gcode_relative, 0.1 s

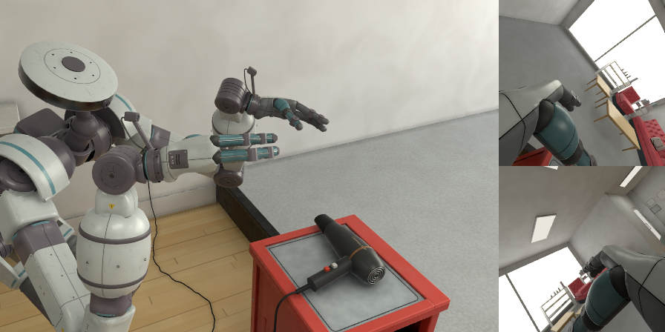R 719 -204 1310, 61 78 -13, 76 -52 40, 119, tips 21 -14 152, 30 130 154, 6 130 155. L 768 252 1171, 88 -42 -22, -36 -90 25, 119, tips 21 14 152, 30 -130 154, 6 -130 154. Camera 962 -972 1712, -26 83 -49, 95 31 3

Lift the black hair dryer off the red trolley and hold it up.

T1 G91 G1 X4.0 Y1.0 Z-11.2 A-3.5 B-0.1 C1.5 S119.0
T2 G91 G1 X9.0 Y-11.2 Z-10.1 A2.4 B2.1 C-1.8 S119.0
